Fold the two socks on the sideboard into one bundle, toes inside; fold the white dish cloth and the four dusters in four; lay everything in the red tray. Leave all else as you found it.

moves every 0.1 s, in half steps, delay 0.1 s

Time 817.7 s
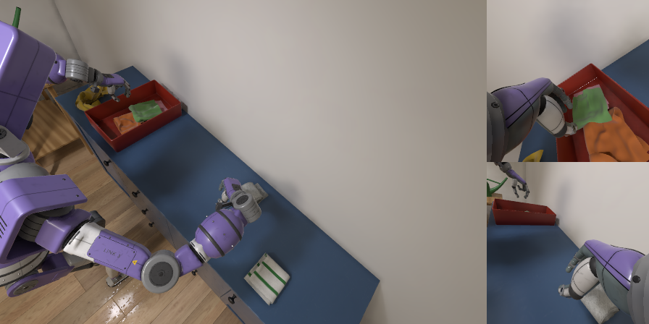C557 R519713349469595508500491600017t515524624i515570626m506543574r490540566e481678275 L399709461506600506436508424030t515476624i524431625m506431625r490459566e306667437

L467474529499488502500
L466476526500488500500
L465484528500488500500
L464496530499490502500
L464502530499490502500
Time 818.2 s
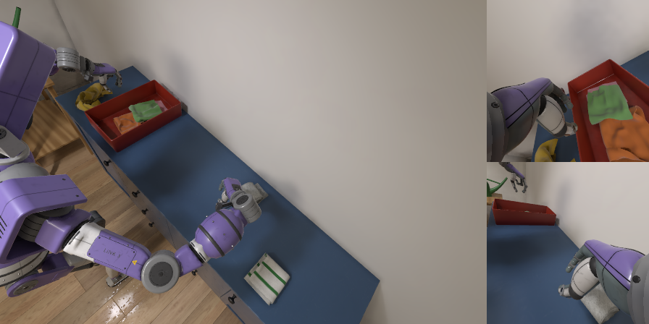C557 R519713349469595508500491600017t515524624i515570626m506543574r490540566e481678275 L389704470504600506446507416030t515476624i524431625m506431625r490459566e299664434

L464504527499490502500
L462504528499490502500
L465504528500492500500
L464504530500492500500
L466502526499492502500
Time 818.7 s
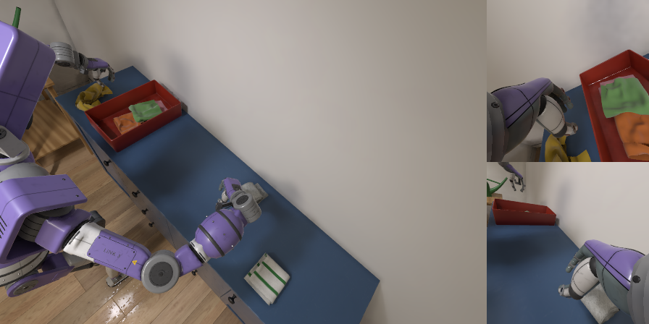C557 R519713349469595508500491600017t515524624i515570626m506543574r490540566e481678275 L379705478503600505453506412030t515476624i524431625m506431625r490459566e294662431

L478502516499494502500
L493500505
L500500500
L500500500
L497502500
L485510508500496500500
L471516518500492500500
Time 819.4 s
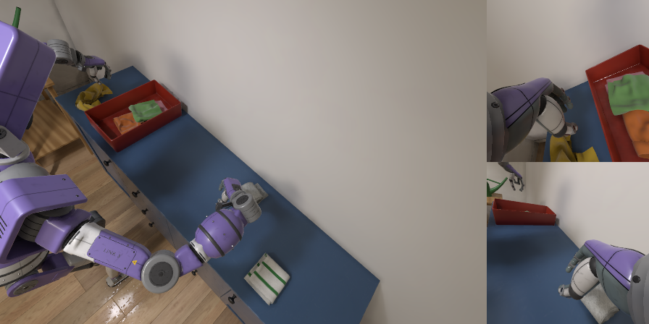C557 R519713349469595508500491600017t515524624i515570626m506543574r490540566e481678275 L376705480503600505455505411030t515476624i524431625m506431625r490459566e292662430

L463520524497490500500
L463522524497490500500
L466522524499490502500
L463520524499490502500
L465520522500492500500
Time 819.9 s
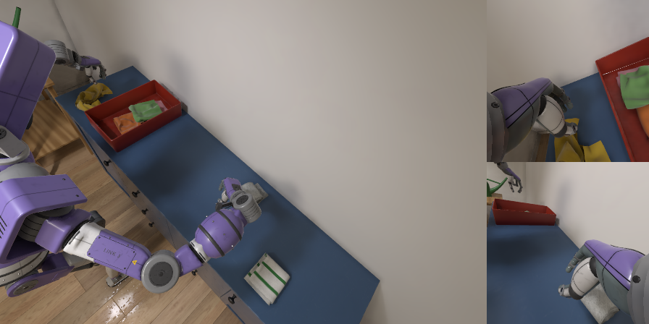C557 R519713349469595508500491600017t515524624i515570626m506543574r490540566e481678275 L367711485502600503463503407030t515476624i524431625m506431625r490459566e289661427

L465520522500492500500
L465520522499490502500
L466520521499490502500
L480512514
hold
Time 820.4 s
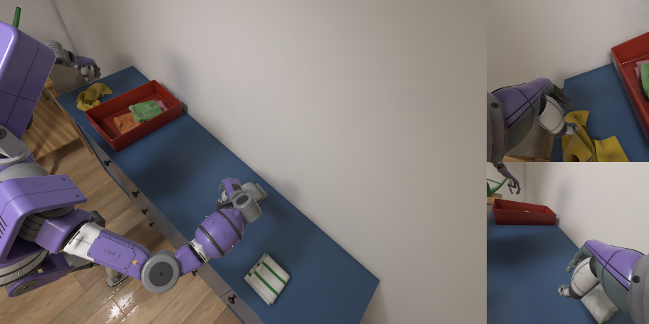C557 R519713349469595508500491600017t515524624i515570626m506543574r490540566e481678275 L358716491501600502471502404030t515476624i524431625m506431625r490459566e287660425

L500500500
hold
L500502497t500503500i500497500m500497500
L499512486498502499500
L498524472498504499500
L498528466499504502500
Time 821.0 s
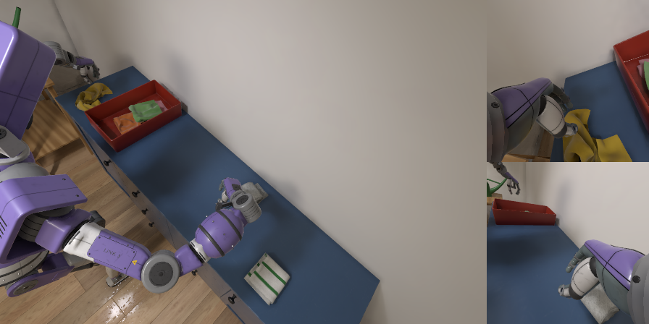C557 R519713349469595508500491600017t515524624i515570626m506543574r490540566e481678275 L357717491501600502471502404034t515478624i524429625m506429625r490459566e286660425

L498528466500504500500
L498530466500504500500
L498528466500506500500
L498528466
L498528469497504500500
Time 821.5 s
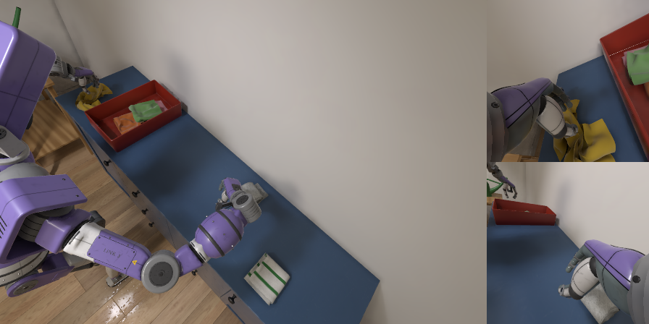C557 R519713349469595508500491600017t515524624i515570626m506543574r490540566e481678275 L356725482501600502467502406036t515479624i524428625m506428625r490459566e283659422

L498528475
L499526480500502500500
L497524482
L497524482
L499524483
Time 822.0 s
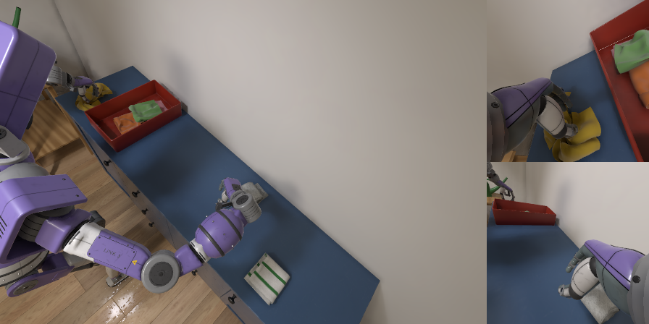C557 R519713349469595508500491600017t515524624i515570626m506543574r490540566e481678275 L355733475501600501464501407036t515479624i524428625m506428625r490459566e282658421

L499522486
L498514490
hold
hold
L500500500
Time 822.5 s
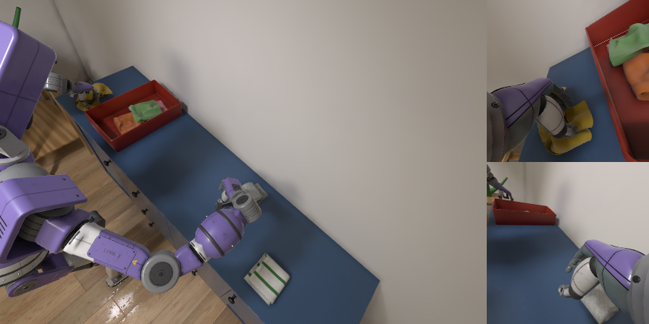C557 R519713349469595508500491600017t515524624i515570626m506543574r490540566e481678275 L355737472501600501464501407036t515479624i524428625m506428625r490459566e282658421

L500502500
L500508500
L500516500
L501518498
L500520497
L498520499
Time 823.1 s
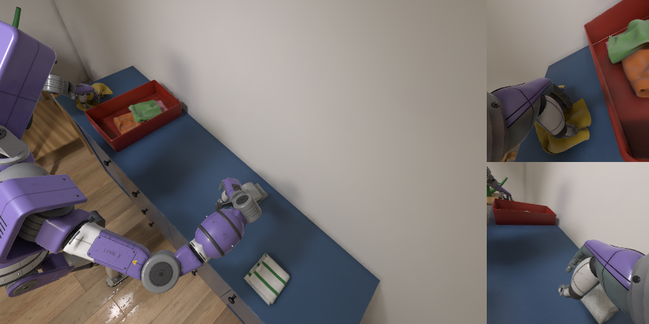C557 R519713349469595508500491600017t515524624i515570626m506543574r490540566e481678275 L355740471501600501464501407036t515479624i524428625m506428625r490459566e283659422

L498518499
L500516500
L500512500
L500510500
L500510500
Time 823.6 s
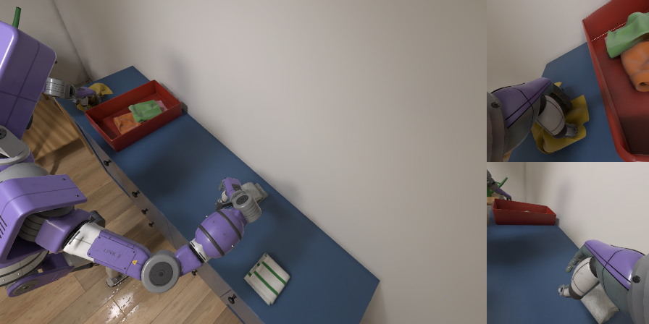C557 R519713349469595508500491600017t515524624i515570626m506543574r490540566e481678275 L355744471501600501464501407036t515479624i524428625m506428625r490459566e284661422

hold
L500504500
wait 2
Lt501496500i500502500m500502500
Lt501494500i500504500m500505500
hold
Lt500495500i500504500m500505500
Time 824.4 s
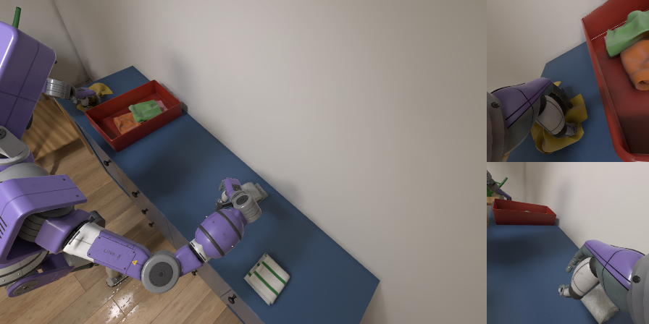C557 R519713349469595508500491600017t515524624i515570626m506543574r490540566e481678275 L355745471501600501464501407030t515476624i524431625m506431625r490459566e284661423

Lt500496500i500504500m500505500
Lt500496500i500504500m500505500
Lt500496500i500504500m500505500
Lt500495500i500504500m500505500
Li500504500m500505500
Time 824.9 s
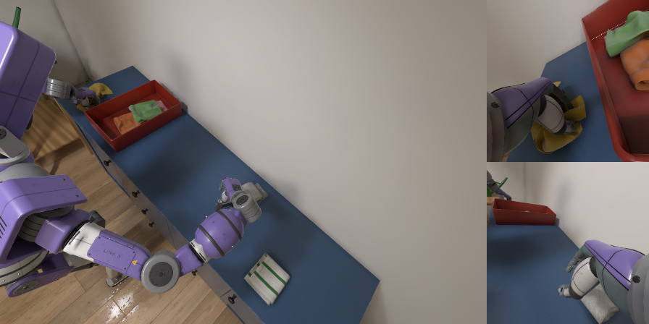C557 R519713349469595508500491600017t515524624i515570626m506543574r490540566e481678275 L355745471501600501464501407019t514471624i524437625m506438625r490459566e284661423

Lt501495500i500504500m500505500
Lt501495500i500504500m500505500
Lt501495500i500504500m500505500
Lt501494500i500505500m500505500
Lt500494500i500505500m500505500
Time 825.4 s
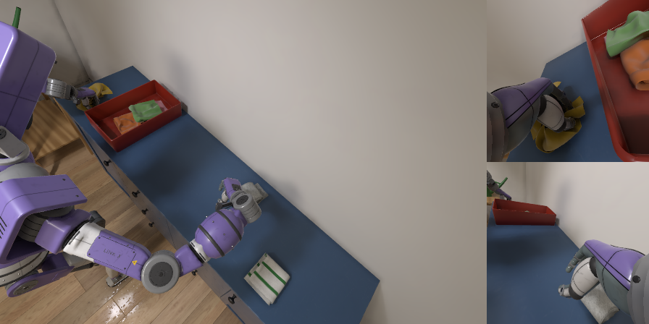C557 R519713349469595508500491600017t515524624i515570626m506543574r490540566e481678275 L355745471501600501464501407007t515466625i524443625m506445626r490459566e284661423

Lt500494500i500505500m500506500
Lt500496499i500505500m500506499
Lt500498499i500506500m500506499
Li499507499m500502499
Lt501491498i499503499m500504498
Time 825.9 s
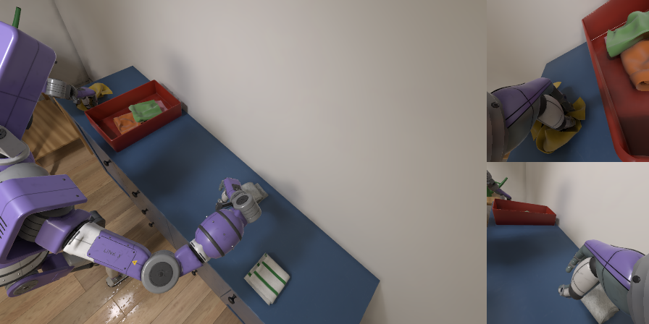C557 R519713349469595508500491600017t515524624i515570626m506543574r490540566e481678275 L355745471501600501464502407002t515466626i525448626m506449627r490459566e284661423

Lt501485496i498503498m499505497r500500498
Lt502483495i498504497m499507496r500500497
hold
Li498505498r500500497
Lr500500497
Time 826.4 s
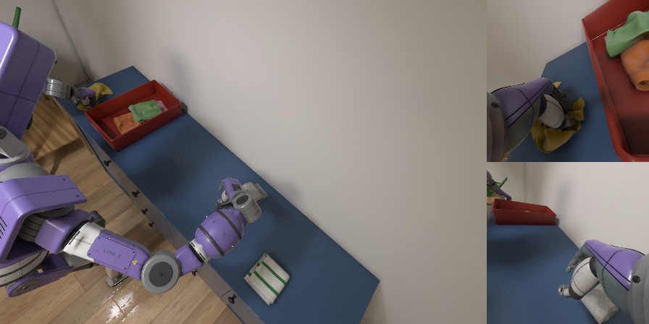C557 R519713349469595508500491600017t515524624i515570626m506543574r490540566e481678275 L355745471501600501464501407000t514464625i524448625m506448626r490459563e284661423

hold
L500504500t502482495i499507498m499509496r500499497
L500500500t503475491i498510496m499512494
L500496500t503473489i497512495m499513493r500499497
L500494500t503472488m499514492
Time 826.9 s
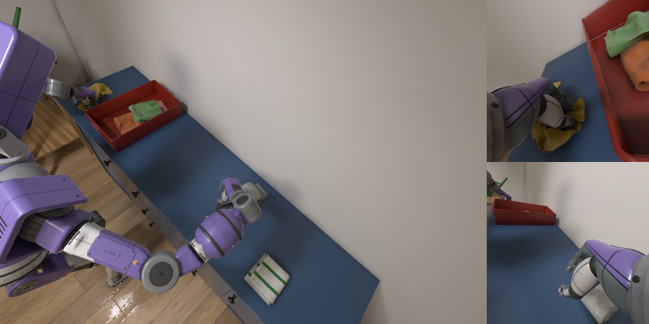C557 R519713349469595508500491600017t515524624i515570626m506543574r490540566e481678275 L355745471501600501464501407000t514463625i524449626m506448627r490458559e284661423

L500488500r500499498
L499474504
L499462507r500499499
L501456508
L501454508
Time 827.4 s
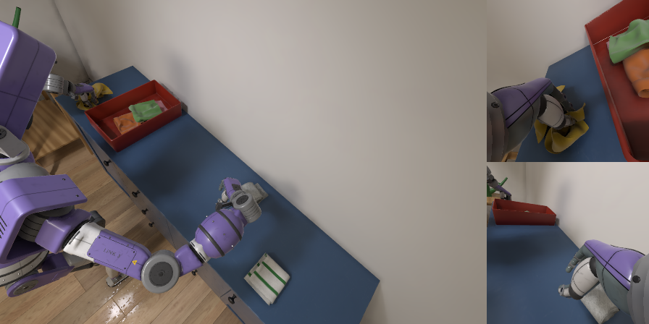C557 R519713349469595508500491600017t515524624i515570626m506543574r490540566e481678275 L355738472501600501465501406000t514463625i524448626m507448627r490457556e283659422

L501456508
L499456510
L501456508
L501456508e494498495
L501456508e494502495
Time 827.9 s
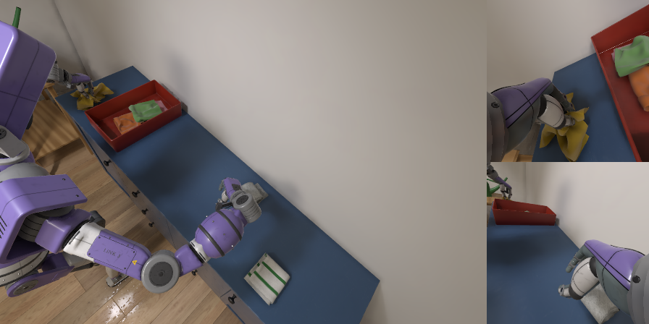C557 R519713349469595508500491600017t515524624i515570626m506543574r490540566e481678275 L355726475501600501464501407000t514463625i524448626m507448627r490457556e281656419

L501456508
L500474506
hold
hold
L500500500
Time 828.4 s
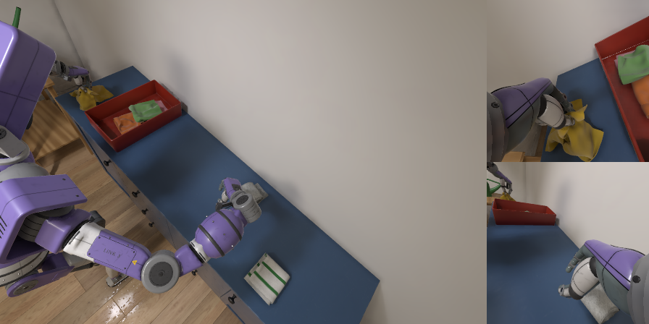C557 R519713349469595508500491600017t515524624i515570626m506543574r490540566e481678275 L355719476501600501464501407000t514463625i524448626m507448627r490457556e280656418

hold
hold
hold
hold
hold
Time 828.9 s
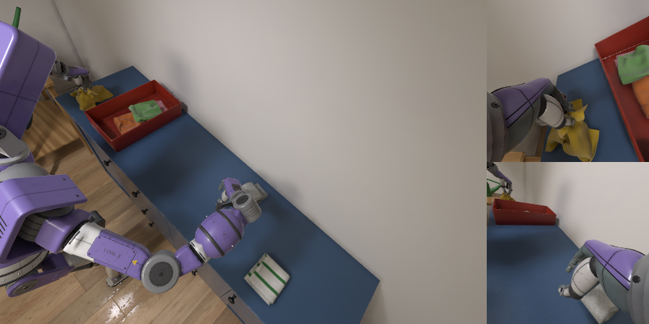C557 R519713349469595508500491600017t515524624i515570626m506543574r490540566e481678275 L355719476501600501464501407000t514463625i524448626m507448627r490457556e280656418

hold
hold
hold
hold
hold
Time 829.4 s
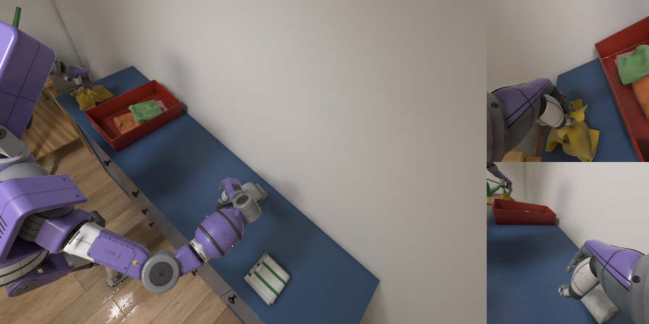C557 R519713349469595508500491600017t515524624i515570626m506543574r490540566e481678275 L355719476501600501464501407000t514463625i524448626m507448627r490457556e280656418

Rt500502500i500497500 L502474507
Rt500506499i501493499m500500498r500500499 L504448514
Rt500501500i500499500m499500500r500500501 L505440515501502498500
Rm500500501r500500501 L505438515503502500500
Rm500500501 L504440517
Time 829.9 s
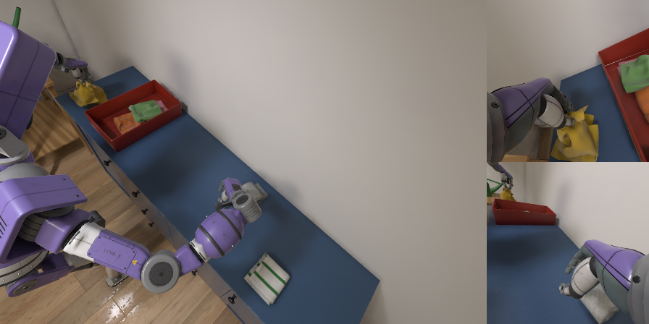C557 R519713349469595508500491600013t515527624i515567625m506543574r490540566e481678275 L356707479501600502464503407000t514463625i524448626m507448627r490457556e280655419

L505440515501502498500
Rr500500499 L505440515501502498500
L505440515
L506440518503502500500
L506440518
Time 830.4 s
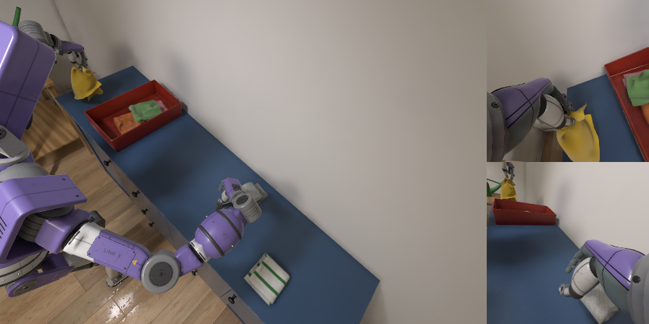C557 R519713349469595508500491600015t515526624i515568626m506543574r490540566e481678275 L357692483502600503463504407000t515463625i524448626m507448627r490457556e282656421

L505440515
L505438515501500498500
L509436511501502496500
L512434505502504494500
L514432502502506491500
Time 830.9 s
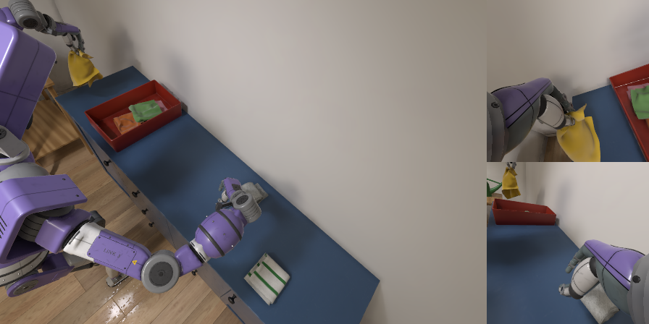C557 R519713349469595508500491600015t515526624i515568626m506543574r490540566e481678275 L359674487504600505461506408000t515463625i524448626m507448627r490457556e287657426

L516432503502504491500
L516432503501504493500e526492522
L516430503501504493500
L515430505502504491500
L515436505502504491500
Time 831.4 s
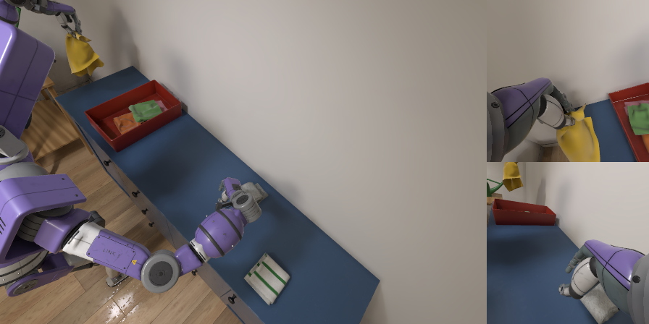C557 R519713349469595508500491600015t515526624i515568626m506543574r490540566e481678275 L364654488513599506458511410000t515463625i524448626m507448627r490457556e296655433

L514432502501506490500
R499498502 L520434499499506492500
R495496506499504507500e502500501 L536456483502504494500e531482513
R490492512500510516500e502500501 L554480468501504496500
R487490515503512518500 L562490459500506497500
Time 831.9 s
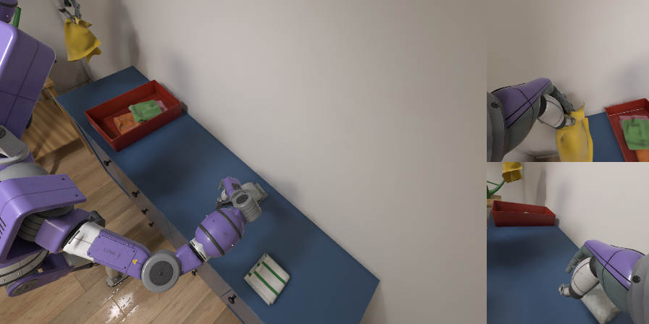C557 R518712350465593509503492600015t515526624i515568626m506543574r490540566e481678275 L373640485520598506454515412000t515463625i524448626m507448627r490457556e306651437

R487488515503512518500 L566490457500508497500
R484490515501512520500 L566492457500508497500
R484490515501512520500 L565492456500508494500
R487492515500512518500 L564490457500506494500
R487490515501512517500 L564490457500506497500
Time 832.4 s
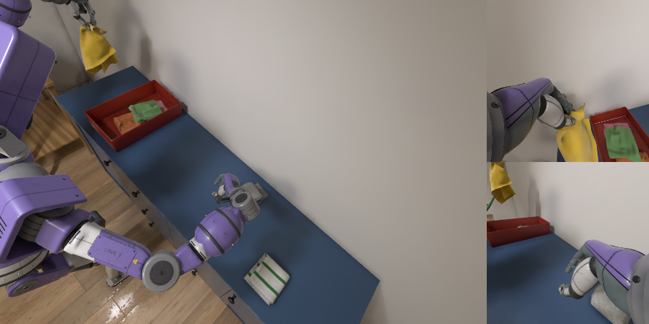C557 R513710354451586515515492599015t515526624i515568626m506543574r490540566e481678276 L389638474524597504449516415000t515463625i524448626m507448627r490457556e313650440

R487490515503510518500 L564490457500508497500e543488511
R485490514503510518500e500500500 L565490458500508497500e542486507
R485492514501512520500e498502496 L565490458498506496500
R485492514501512520500 L564492457498506496500
R487494515503512515500 L556496456500506497500
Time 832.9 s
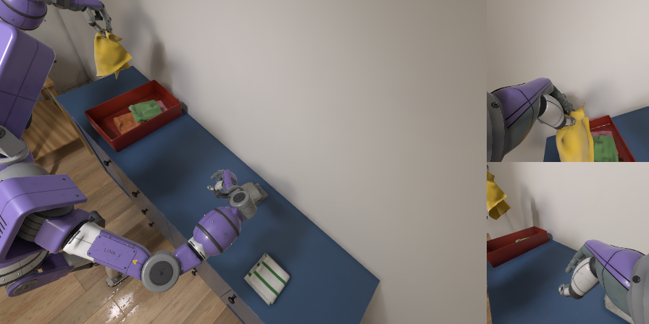C557 R509707359439576521527494596015t515526624i515568626m506543574r490540566e480679275 L407635463526596502445517418000t515463625i524448626m507448627r490457556e326647443

R484496515504510514500 L551500457500506497500
R484498515505510515500 L547502458500506497500
R485498514505512515500 L548502457498506499500
R485498514504510514500 L549502458498506499500
R485498514503510515500 L549502458498504496500e538488496
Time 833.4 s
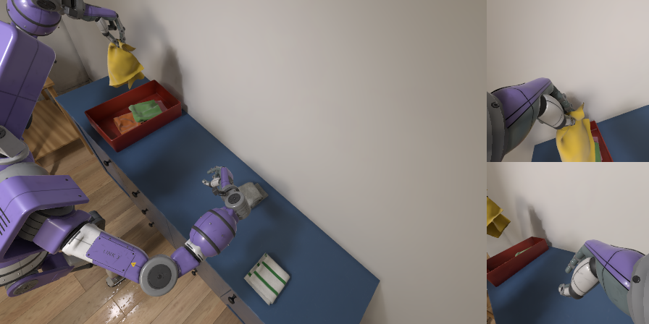C557 R505705363432566531537495593015t515526624i515568626m506543574r490540566e479680273 L421635451528596500441517421000t515463625i524448626m507448627r490457556e337645444

R484498515504510517500 L548502457498504496500
R485498514505510515500 L547500458498506499500
R484498515505510515500 L548502457498506499500
R485498514505510515500 L548502457498506499500
R485498514504510514500 L548502457498504499500
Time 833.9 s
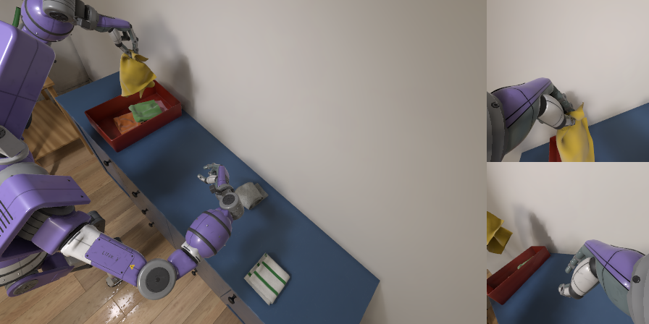C557 R500704368425553541547498588015t515526624i515568626m506543574r490540566e477682270 L435636438530595497437517424000t515463625i524448626m507448626r490457556e351643442

R485500514504510514500 L547502461500504497500
R487500512504508511500 L540504466500504497500
R489502509503506508500 L531504471
R489500509505504507500 L525504474500502500500
R489502509505504507500 L525504474e521492491
